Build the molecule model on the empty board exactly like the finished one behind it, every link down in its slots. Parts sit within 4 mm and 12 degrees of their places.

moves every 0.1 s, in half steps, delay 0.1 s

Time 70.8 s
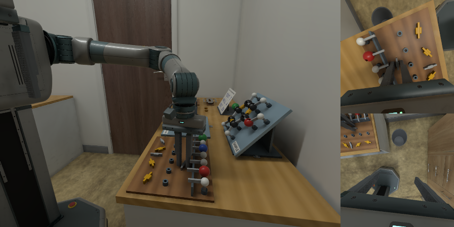C517 R425512319500600500459500409128e371436254 L509580374500600500407500538020e487491454

hold
L498498501499500498488
hold
hold
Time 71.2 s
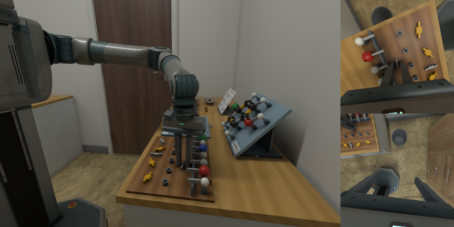C517 R425512319500600500459500409128e371436254 L509581374500600500407500538012e487491454

hold
L498490501
L498474501
L501450504
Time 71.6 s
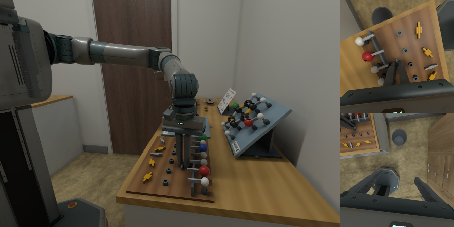C517 R425512319500600500459500409128e371436254 L509580374500600500407501538011e487491454

L501428512
L505422534501498502500
L513430560501496502500
L520450590501494502500e493470578
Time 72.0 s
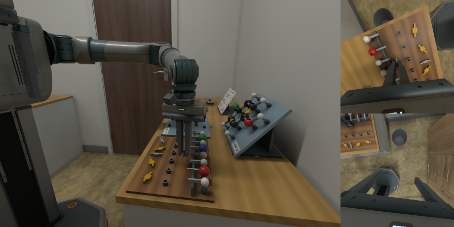C517 R425512319500600500459500409128e371436254 L510569377501600500407501537011e487486457

L525472611500494500500e490480587
L528488621500492500500e485488594
L529496626500492500500
L530496625500492500500
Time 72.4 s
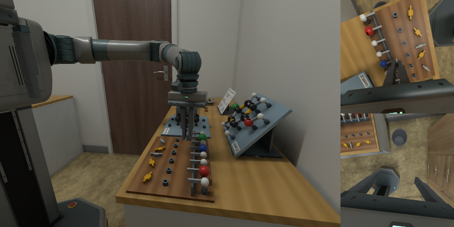C517 R425512319500600500459500409128e371437254 L515564396500600500406501534011e485482473

L527498624500492500500
L527498624502492499500
L529498626503492500500e470496577
L527498624503492500500e468494574
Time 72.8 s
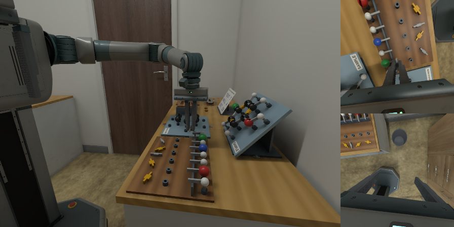C517 R425512319500600500459500409128e371437254 L520564417501600500404501529011e480482490

L529498623500492500500e467496569
L529498623500492500500
L529498623502492499500
L527498624502492499500
